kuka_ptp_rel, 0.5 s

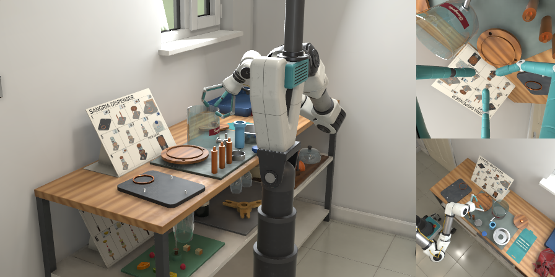R joints -14 46 24 136 45 -85 -82, 485 -465 226, 63 -1 -77, -15 98 -13, 42, tips 0 -27 167, 24 13 168, -24 14 167. Torso joints 454. Base. Camera -539 1436 846, 45 -83 -32, -88 -48 -1

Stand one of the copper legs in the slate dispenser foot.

PTP_REL {A1 6.44, A2 18.08, A3 -13.23, A4 -0.94, A5 18.30, A6 -4.42, A7 -19.72}
GRIP(41.8)
